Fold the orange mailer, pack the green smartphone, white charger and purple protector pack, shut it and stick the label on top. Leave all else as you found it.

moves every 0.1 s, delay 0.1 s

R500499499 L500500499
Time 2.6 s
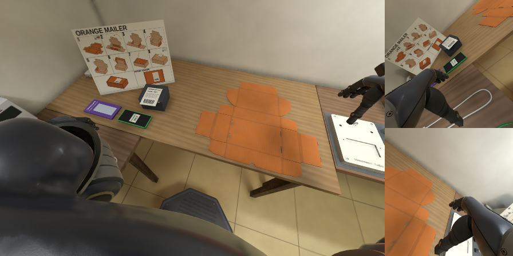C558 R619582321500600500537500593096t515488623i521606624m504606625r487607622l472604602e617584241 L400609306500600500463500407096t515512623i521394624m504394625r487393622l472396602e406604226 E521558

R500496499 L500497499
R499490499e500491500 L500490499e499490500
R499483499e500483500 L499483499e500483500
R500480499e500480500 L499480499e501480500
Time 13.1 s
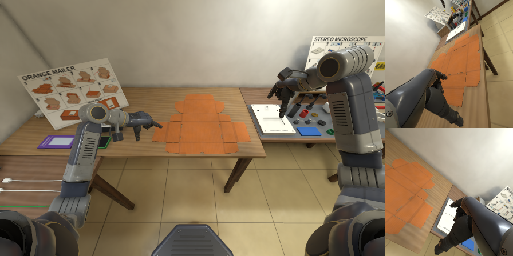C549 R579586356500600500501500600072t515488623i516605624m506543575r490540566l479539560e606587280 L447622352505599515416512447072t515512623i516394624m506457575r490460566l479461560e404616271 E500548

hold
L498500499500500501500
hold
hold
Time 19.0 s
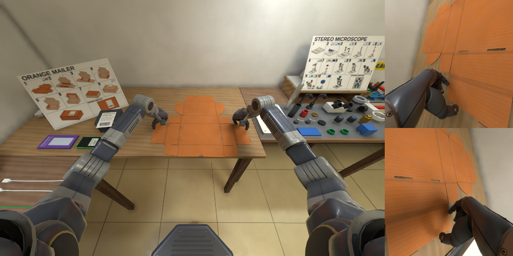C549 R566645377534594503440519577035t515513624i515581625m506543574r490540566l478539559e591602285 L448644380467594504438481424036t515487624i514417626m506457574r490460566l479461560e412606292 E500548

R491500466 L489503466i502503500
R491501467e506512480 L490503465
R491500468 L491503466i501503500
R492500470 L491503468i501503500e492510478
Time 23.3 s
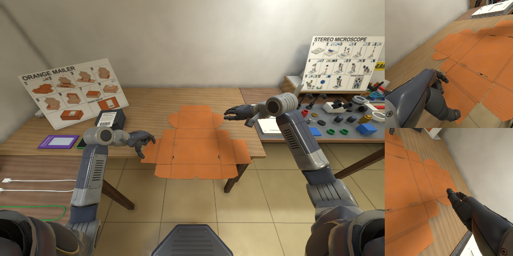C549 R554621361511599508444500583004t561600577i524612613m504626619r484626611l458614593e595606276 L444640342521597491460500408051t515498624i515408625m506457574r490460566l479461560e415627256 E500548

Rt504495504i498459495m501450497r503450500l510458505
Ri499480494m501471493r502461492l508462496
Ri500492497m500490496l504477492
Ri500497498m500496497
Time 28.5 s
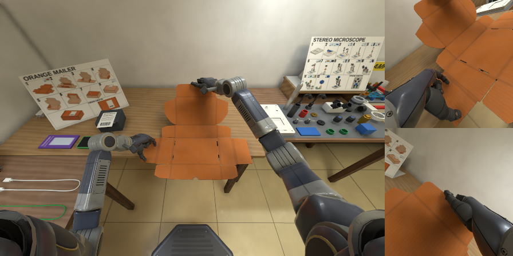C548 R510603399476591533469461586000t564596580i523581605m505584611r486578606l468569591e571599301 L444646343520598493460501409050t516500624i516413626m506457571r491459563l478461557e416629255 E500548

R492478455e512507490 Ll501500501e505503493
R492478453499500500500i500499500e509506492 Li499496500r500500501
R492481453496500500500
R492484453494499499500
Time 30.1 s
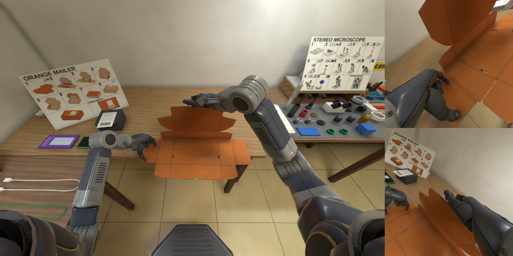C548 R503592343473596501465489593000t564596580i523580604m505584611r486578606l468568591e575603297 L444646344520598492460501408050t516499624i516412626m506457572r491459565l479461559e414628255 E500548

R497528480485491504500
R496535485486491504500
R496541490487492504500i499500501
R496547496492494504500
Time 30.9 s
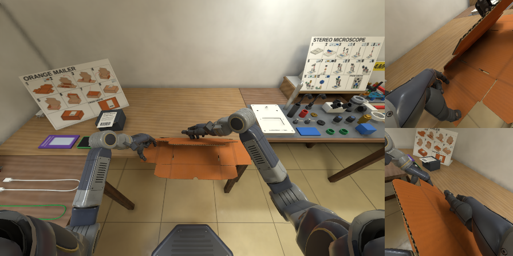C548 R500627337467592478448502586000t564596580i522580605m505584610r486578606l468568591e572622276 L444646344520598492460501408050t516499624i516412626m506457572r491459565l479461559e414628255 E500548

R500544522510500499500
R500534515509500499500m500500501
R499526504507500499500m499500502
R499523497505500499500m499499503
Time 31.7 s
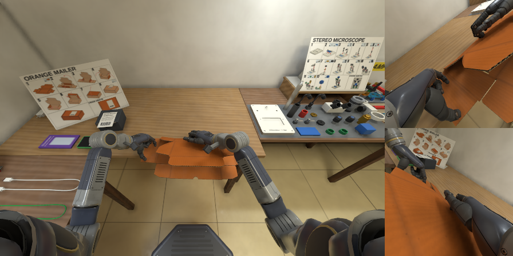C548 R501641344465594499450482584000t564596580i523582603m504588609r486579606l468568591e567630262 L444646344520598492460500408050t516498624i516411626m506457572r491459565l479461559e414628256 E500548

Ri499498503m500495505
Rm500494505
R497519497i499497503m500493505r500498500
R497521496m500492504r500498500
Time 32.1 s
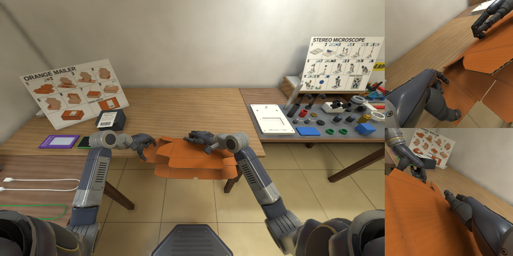C548 R501642344465594500450481584000t564596580i523581605m505587611r487579606l468568591e567630261 L444646344520598492460500408050t516498624i516411626m506457572r491459565l479461559e414628256 E500548

R497522496m500492504
R497523495m500491504
R498523495
R498523495
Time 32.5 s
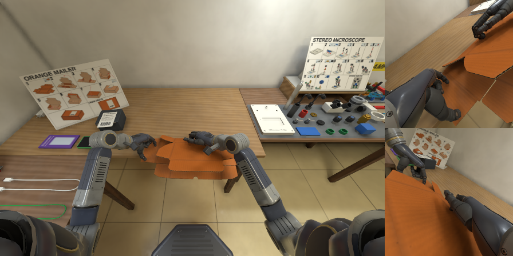C548 R501642344464593501450480584000t564596580i523581605m505587611r487578606l468568591e566630260 L444646344520598492460500408050t516498624i516411626m506457572r491459565l479461559e414628256 E500548

R497524495m499490504
R497524495i500498501
R497525495m499489504
hold
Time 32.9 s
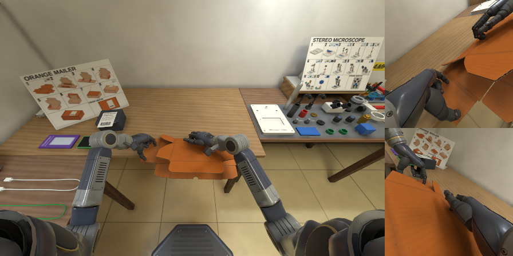C548 R501643344464593501450480584000t564596580i523580605m505587610r487578605l468568591e566631260 L444646344520598492460500408049t516498624i516411626m506457572r491459565l479461559e414628256 E500548

Rm499488504
R498525495
Rr499499501
R498525495m499488504
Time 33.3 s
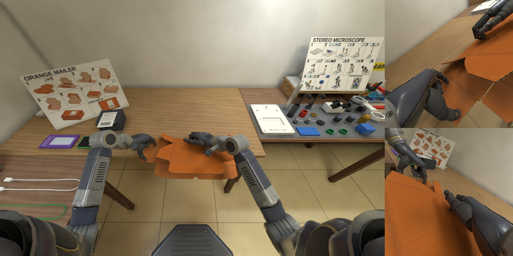C548 R501643344464593502450480584000t564596580i523580605m505587610r487578605l468568591e566631259 L444646344520598491460500408049t516498624i516411626m506457572r491459565l479461559e414628256 E500548

Rm499487504
R498525495i499499500
Rm499487504
R498525496m499487504r500500501
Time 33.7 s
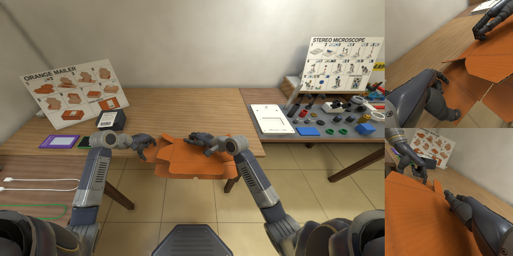C548 R501643344465594502450480584000t564596580i523579605m505586610r486578605l468568591e566631259 L444646344520598492460500408049t516498624i516411626m506457572r491459565l479461559e414628256 E500548

Ri500501500
R498525495m499487505
R499526495m499486505
hold
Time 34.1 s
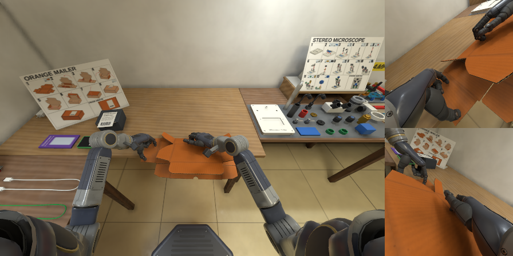C548 R501644344465594502450479584000t564596580i522580605m505586610r487578605l468568591e566631259 L444646344520598491460500408049t516498624i516411626m506457572r491459565l479461559e414628256 E500548

hold
hold
R498526496r500501502
hold
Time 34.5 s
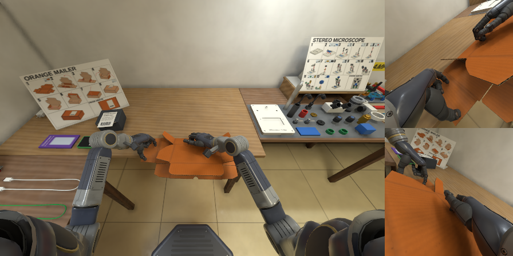C548 R501644344465594502450479584000t564596580i522580605m505585610r487578605l468568591e566631259 L444646344520598491460500408049t516498624i516411626m506457572r491459565l479461559e414628256 E500548

R499525495m499486505
hold
hold
R498523497490499497500
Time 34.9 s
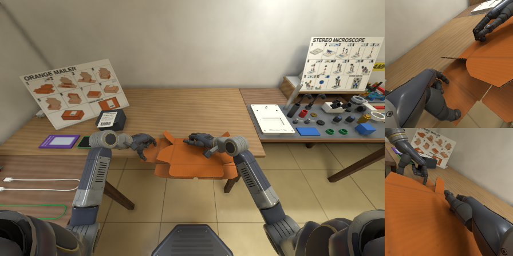C548 R501644343465594502449480584000t564596580i522580605m505585610r487579606l468568591e566631258 L444646344520598491460500408049t516498624i516411626m506457572r491459565l479461559e414628256 E500548

R497517503484498496500m498486505
R496507508477498495500
R497491500477499495500m498490506
R499475487480500497500m499495506r500500499
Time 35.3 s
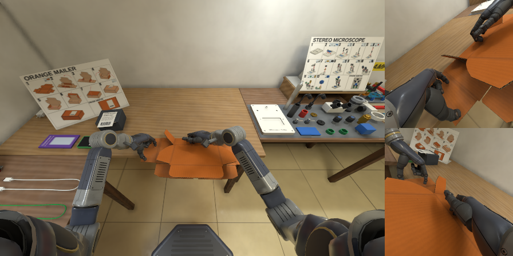C548 R500640342470593479447502585000t564596580i522580605m503576615r487579607l468568591e570625272 L444646343520598492459500409050t515500624i517412626m506457572r491459565l479461559e414628255 E500548

R499462481484501499500m500498502
R500453484489501499500m500502501e507480527
R501450490494502499500m500503499e508477528
R502450497498503498500m500504498
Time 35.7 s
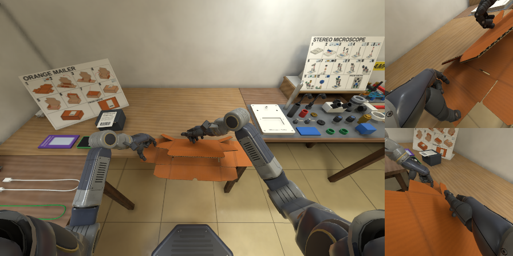C548 R500622336469590468449513585000t564596580i522580605m503576616r487579606l468568591e573617284 L444646344520598492460501409050t515500624i517412626m506457572r491459565l479461559e414628255 E500548

R502453505503505497500m501505496
R502456512508507495500m501506496
R502462517512509495500m501505497
R501469520515509496500
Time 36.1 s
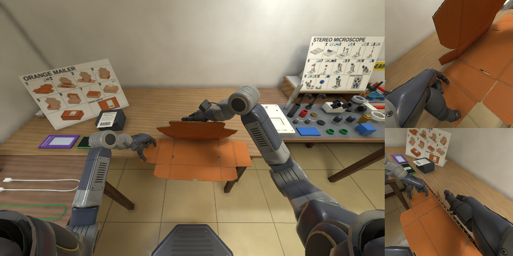C548 R502601341473595485461503592000t564596580i522580605m505583611r487579606l468568591e574607295 L444646343520598492460501409050t515500624i517412626m506457572r491459565l479461559e414628255 E500548

R501478520515508496500
R500484521515507497500
R501485529514505498500e503490506
R503483536511503499500e504487508
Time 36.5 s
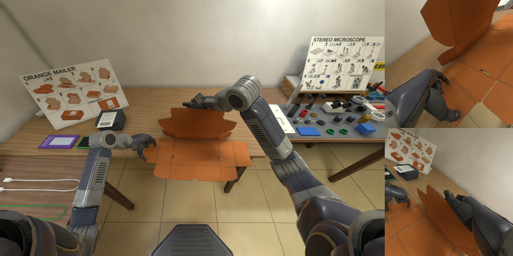C548 R503592353477597508469485594000t564596580i522580605m505584611r487579606l468568591e574601299 L444646344520598492460500409050t515499624i517412626m506457572r491459565l479461559e414628255 E500548

R504474527507501500500
R504466510505500500500
R509473484507500500500
R515488463509500499500
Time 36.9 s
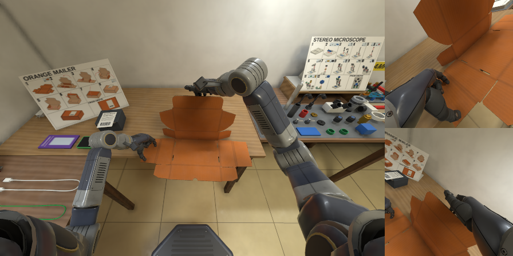C548 R506581355477596516469477592000t564596580i522580605m505584611r487579606l468568591e576595302 L444646343520598492459501409050t515500624i517412626m506457572r491459565l479461559e415628255 E500548

R519502457508497498500
R521512461505492497500e521522471
R522523470501488496500e522526465
R523531476498484495500
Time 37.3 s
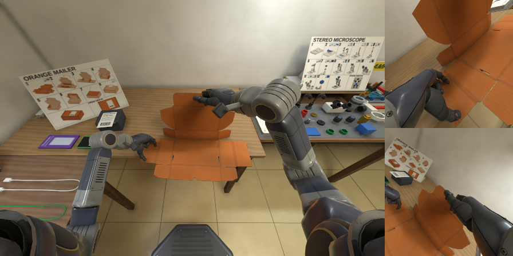C548 R516585338478595523459470586000t564596580i522580605m505584611r487579606l468568591e584605290 L444646344520598492460501409050t515500624i517412626m506457572r491459565l479461559e414628255 E500548

R523534479497482494500
R522534480498482494500
R522534479498483493500
R520531480498484494500
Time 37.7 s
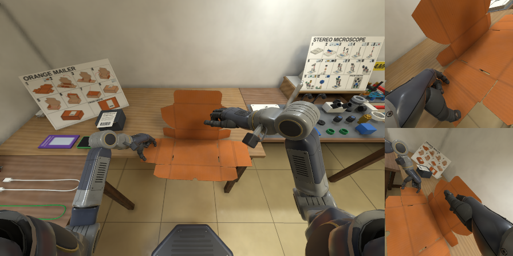C548 R527601327482597514433477571000t564596580i523580605m505584611r487579606l468568591e587617271 L444646344520598492460501409050t515500624i516412626m506457572r491459565l479461559e414628255 E500548

R512519489498490496500
hold
R499502502
R498501502500500500500
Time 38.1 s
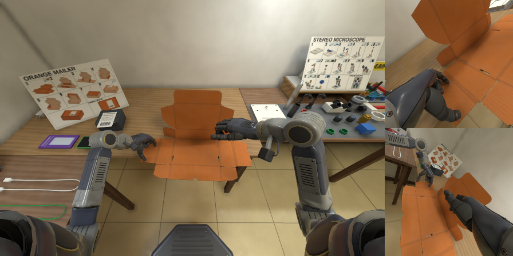C548 R530604324484598512429480567000t564596580i522580605m505584611r487579606l468568591e586620266 L444646344520598492460501409050t515499624i516412626m506457572r491459565l479461559e414628256 E500548

hold
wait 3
R498501503
R497502503
hold
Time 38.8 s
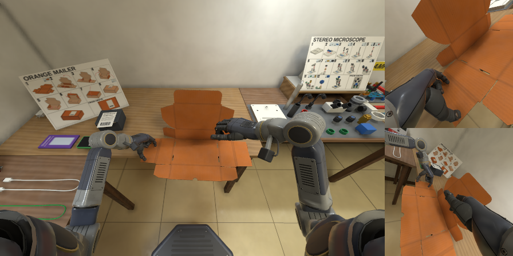C548 R529604325483598513429479567000t564596580i522580605m505584611r487579606l468568591e586620266 L444646344520598492460500409050t515499624i516412626m506457572r491459565l479461559e414628256 E500548

hold
R499501502
hold
Rt501499501i500501501
Rt510485510i499504509m500493498r500497499
Rt509455528i496513517m500479491r501485494l501494498
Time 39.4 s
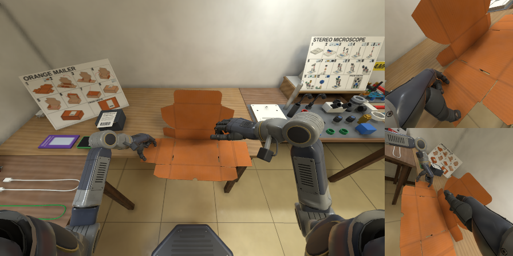C548 R529604325483598513429479567000t567593582i522582608m505582610r487578606l468568591e586620266 L444646344520598492460500409050t515499624i516412626m506457572r491459565l479461559e414628256 E500548

Rt487426541i494521516m501467478r502469481l505481490
Rt446410533i494516509m501468472r503468470l509474478
Rt448435517m502482477r503478468l507477475
Rt460463501i498503500m501494488l507489480
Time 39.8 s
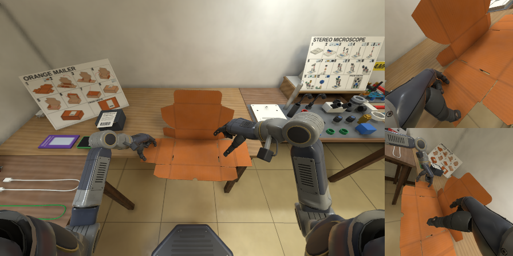C548 R529604325483598513429479567058t532502626i516603624m506546582r489543576l474542571e586620266 L444646344520598492460500409050t515499624i516412626m506457572r491459565l479461559e414628256 E500548

Rt485486497m500498493r501497491
Rt493494498m500498495r500499497l502500495
Rt496500500
R507510499499498499500t498508501i500492502
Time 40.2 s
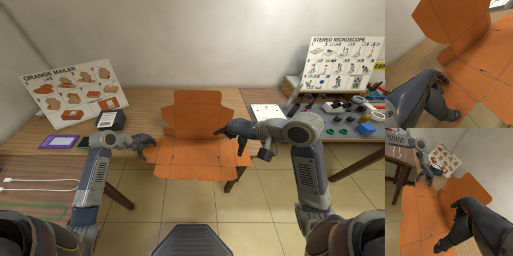C548 R529604325483598513429479567071t516488623i515605624m506543575r490540567l479539560e586620266 L444646344520598492460500409050t515499624i516412626m506457572r491459565l479461559e414628256 E500548

R520524494499496498500t499509501i500489501
R528533490499494499500i500493501 L501520498
R530536489499493499500t500504500i500496500 L501519498
R530536489498494498500t500505500i500497500
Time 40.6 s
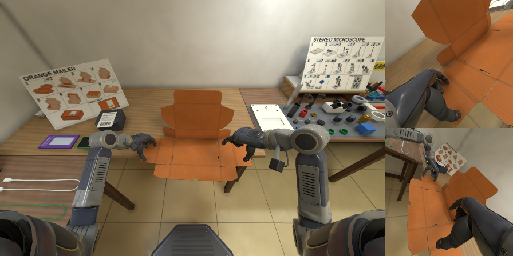C548 R542619320484598510422481560056t515498624i515595625m506543574r490540566l479539560e579628251 L444646343520598492460500409050t515499624i516412626m506457572r491459565l479461559e414628255 E500548

R530535489498494498500t500509501i500489501m500500499r500500499l500500499e482509474 L500518498
R530535489499493498500t500502500i500498500m500501500 L500517498
R530535489499493497500t500510500i500491500m500500499r500500499l500500499
R530535489498493497500t500498499i500504499m500500501r500500501 L501516499
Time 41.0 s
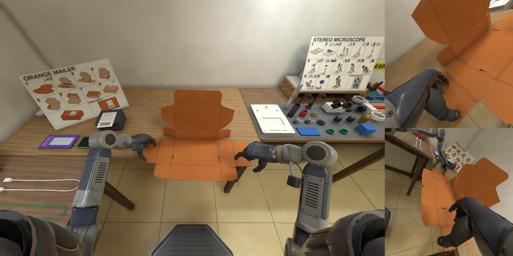C548 R554632314485599508417484554047t515504625i515588626m506544574r490540565l479539559e570631241 L444646343520598491460500409050t515499624i516412626m506457572r491459565l479461559e414628255 E500548

R531535489498494498500r500500501 L501515499
R525538492499495498500
R516542496499496498500i500502500l500500501 L500514498
R508538502 L500513498
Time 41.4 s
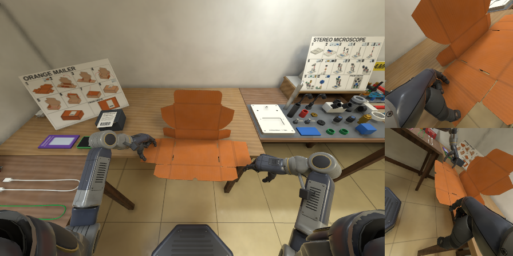C548 R565649310487599505413486547051t515502624i515592625m506543575r490540566l479539559e564633238 L444646343520598491460500409050t515499624i516411626m506457572r491459565l479461559e414628255 E500548

R504529509
R502518515 L501512499
R502507519e521495504 L501511499
R502501521
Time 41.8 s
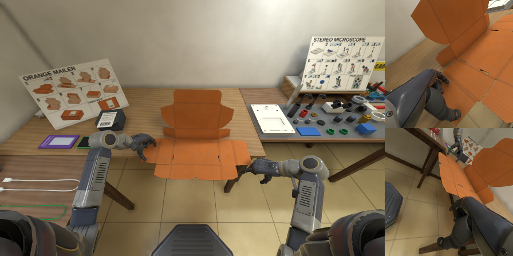C548 R567658316487599504413487547051t515502624i515592625m506543575r490540566l478539560e568632239 L444646343520598491460500408050t516498624i515411626m506457572r491459565l479461559e415628255 E500548

R502500521 L501510499
R501486512
R500466498 L501509498
R499466492
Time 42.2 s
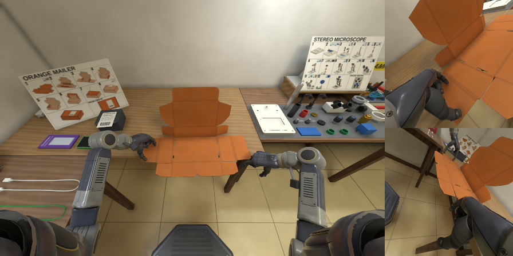C548 R568651320488599504413487547051t515502624i515592625m506543575r490540566l478539560e576629242 L444646343521597492460500408049t518498624i514411626m506457572r491459565l479461559e415628254 E500548

R499484494
R499497498
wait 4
R500499499
R501499498
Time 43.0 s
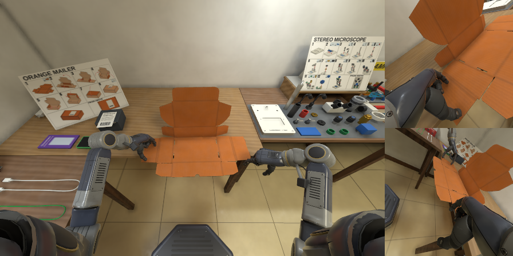C548 R568646319487599504413487547051t515502624i515592625m506543575r490540566l478539560e576629242 L444646343521597491460500408049t518497624i514410626m506457572r491459565l479461559e415628254 E500548

hold
hold
R499500500
R497500501500499500500t500506500i500495500 L502505498t497493500i501507500
R488498507501497498500t500507500i500489500 L503489497500502499500t498479499i502520499m500500499r499500499l500500499
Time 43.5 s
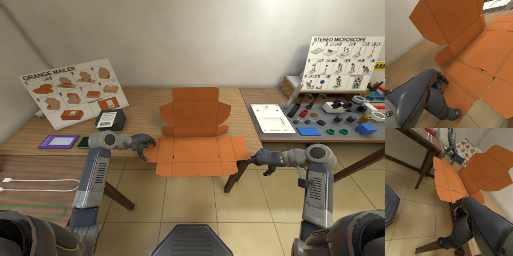C548 R568646318487599504413487547051t515502624i515592625m506543575r490540566l478539560e576629242 L444646343521597491460500408049t518497624i514410626m506457572r491459565l479461559e415628255 E500548

R478496513501494497500t500507500 L504473495502503499500t500464496i504536495m500500497r499500497l500500497
R473494515501493496500t500506500i500495500 L504471494507507497500t503456488i505542487
R472494514502493497500i500497500 L505482492510512495500t499509501i499489501m500500503r500500502l500500502
R478495511502494498500t500501500i500499500 L504491493509511496500m500500502r500501503l500500502
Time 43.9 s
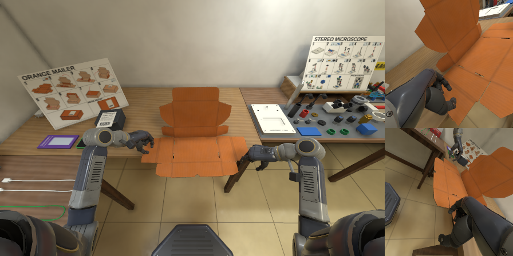C548 R557644324492600505408491538036t515511624i515582625m506543575r490540566l478539560e580627247 L447636340524597497451510413000t517461620i518446620m506457571r490460562l479461557e414628254 E500548

R489498505501497499500t500503500i500495500m500500499r500500499l500500499 Lm500500504
Rt501512500i501487499m500500497r500500497l501500498 Lr500500502l500500501
Rt500501500i500501500m500501500r499500500l501500500
R500499499500500500500m500500501r500500501 L500499499
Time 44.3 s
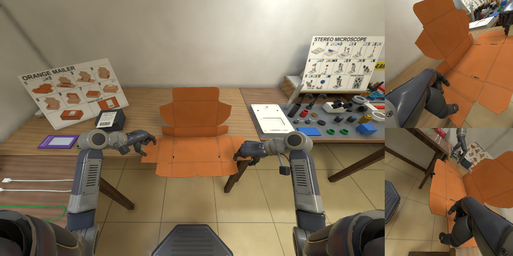C548 R555644326493600505407492535025t515518624i515573625m506543573r490540565l479539559e580627249 L447635340525597500447514416034t515487625i515419625m506457574r490460566l478461559e415628253 E500548

R495495503501498500500l500500501 L501498497503503499500
R487488510503495501500 L503496495507507497500l501500500
R481484514504493501500 L505494494509510496500
R479482515504493501500 L506493493509512495500
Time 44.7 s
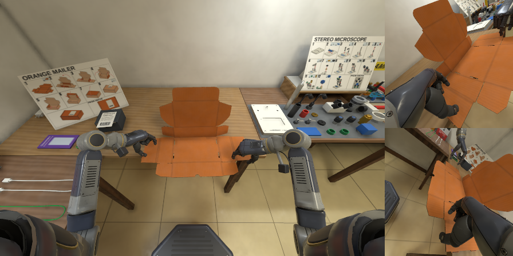C548 R550639330492599508405490529034t515513624i515581625m506543574r490540566l479539560e583625254 L449634338529596505441522423035t515488625i515419625m506457574r490460566l479461559e417629251 E500548

R477485515503493500500 L505494492510513495500
R475490515503493499500 L505494491511513495500
R474493515502493498500 L506494491511514495500
R473495515502493497500 L506494491511514495500
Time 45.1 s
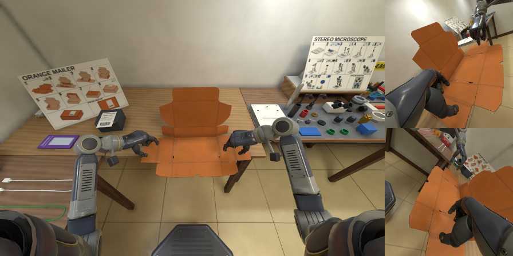C548 R541635336492599511402490519034t515513624i515581625m506543574r490540566l479539560e586620265 L451631336537592513430537438035t515488625i515419625m506457574r490460566l479461559e419630248 E500548

R473495515502492496500 L507495491511514494500
R474495515502492496500 L507497490511514494500
R473495515502493497500 L509498487511511493500
R473496514502493497500e495484528 L514498482510508491500
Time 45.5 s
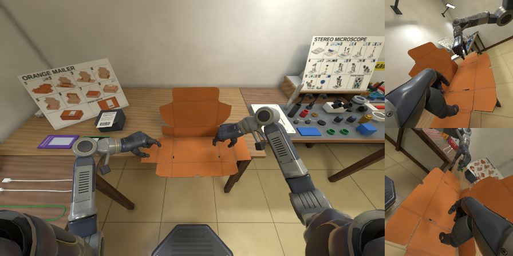C549 R529633344497599512400496507034t515513624i515581625m506543574r490540566l479539560e585614278 L455629332548586519424552461035t515488625i515419625m506457574r490460566l479461559e422631246 E500548

R477502512502494497500 L520502474509504488500
R483513509501496498500 L525509467508501486500
R490522505501497499500 L529512463507499484500
R497527502 L531514462507498483500
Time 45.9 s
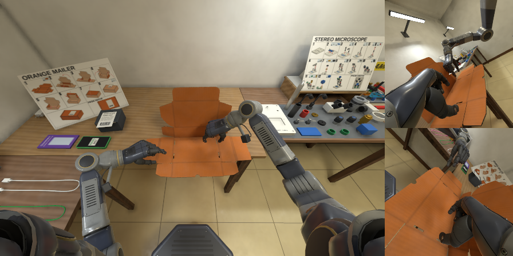C549 R520636349500599513400500499034t515513624i515581625m506543574r490540566l479539560e582611284 L464631320565571528434570473035t515488625i515419625m506457574r490460566l479461559e451634237 E500548

R500524500 L531517464507498484500
R500515499 L530521467506499485500e550481483
R500509499 L526529478504500489500e517490477
R499507499 L521539494501501495500e493500483
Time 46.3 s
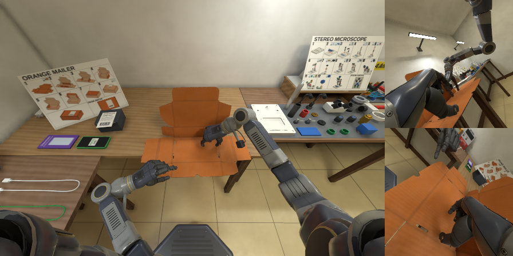C548 R519645349500599514400500498034t515513624i515581625m506543574r490540566l479539560e580614281 L477638306578550537454586479035t515488625i515419625m506457574r490460566l479461559e474627229 E500548

R499507499 L517534510
R500509499 L514518522
R500511500 L510498522
L505480512
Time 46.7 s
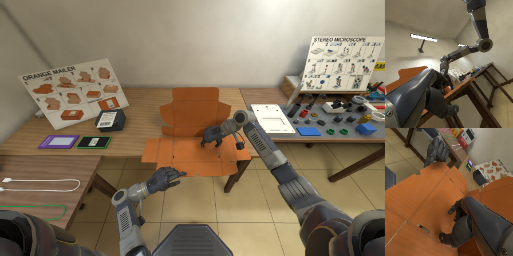C548 R520646350499599515400499498035t515512624i515579625m506543574r490540566l479539560e580615282 L486648313580548536456588480035t515488625i515419625m506457574r490460566l479461559e467629229 E500548

Rt501501501 L501470507500499502500
L501468508498499504500
Rt501502501i501502501 L502469513497500506500
Ri501502501 L503472519496500509500t499496500
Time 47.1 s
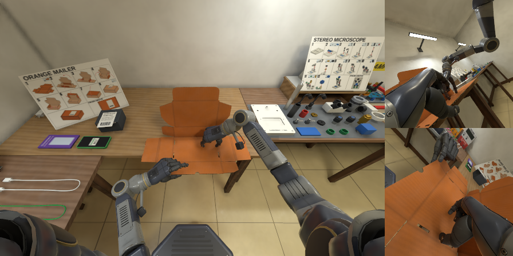C548 R520646350500599515400500499034t515512624i515580625m506543574r490540566l479539560e580615282 L486637316577552536452585478038t516491625i515419625m506457574r490460566l479461559e466630229 E500548

Ri501502501 L502478525495500511500t499494500
L499483529494500512500t498493500
Ri501503501 L497490531494500512500t498492500
L495496531495499511500t497491499
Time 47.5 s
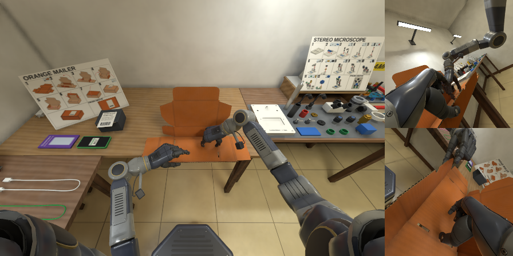C548 R520646351500599515400500499033t516514624i514581626m506543574r490540566l479539560e580615282 L486629327567568530438574472039t517492625i515419625m506457574r490460566l479461559e445634238 E500548

Ri502501500 L494503531496499510500t496491499
Rt499498501 L494510530497499509500t495492499
Rt499499500i502501500 L495511523498500506500t494494499e471493522
Rt501505500i502495500m500500499r500500499l500500499 L498507511500500503500t493498500e486496510
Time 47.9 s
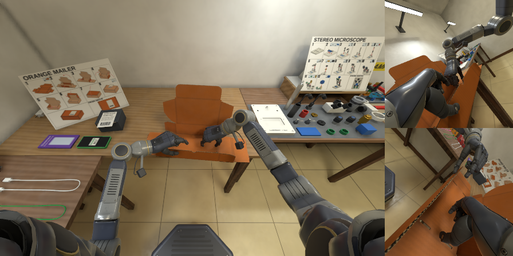C548 R520646351500599515400500499033t514515625i514583625m506543574r490540566l479539560e580615282 L484632340556579525428561467028t519481624i515419625m506457574r490460566l479461559e426632250 E500548

Rt501509499i502490500m500500497r500500497l500500497 L499503504t491502500
Rt501508499i502491499l501500497 Lt491504500
Rt501506500i502492500m500500497r500500497 Lt491505500
Rt501503500i501494500m500500497r500500497l501501497 Lt491506500
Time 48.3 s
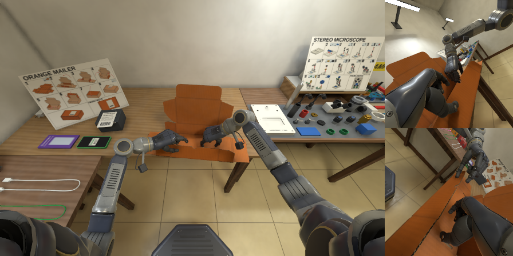C548 R520646351500599515400500499032t514516624i514581625m506543572r490540564l479539557e580615282 L484632341555579525428561467028t517481624i515419625m506457574r490460566l479461559e425632251 E500548

Rt501502500i501496500m500500497r500500497 Lt491506500
Rt501501500i501498500m500500497r500501498l500501498 Lt492506500
Rt501500500m500500499 Lt493506500
Ri501499500m500500501r499501501l500500501 L499502500t493507500i500499500
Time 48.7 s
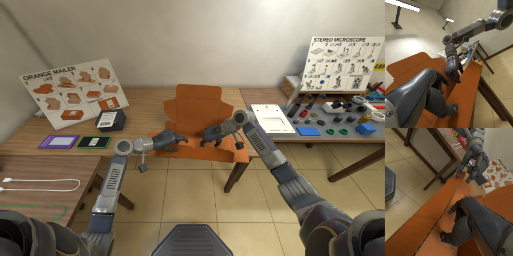C548 R520646351500599515400500499032t514515624i514581625m506544568r491540560l479540554e580615282 L484632341555579525428561467031t514484624i515419625m506457574r490460566l479461559e425632251 E500548

Rt501500500m500500502l500499502 L502497488499499501500t493507500
Rt501499501i501500501m500500502r500500502 L506490473497498503500t494507499i500498500
Rm500500502r500500502l500499502 L506489468495496506500t497507499i500497500
Rm500500502 L504493472493495508500t499506499i500495500
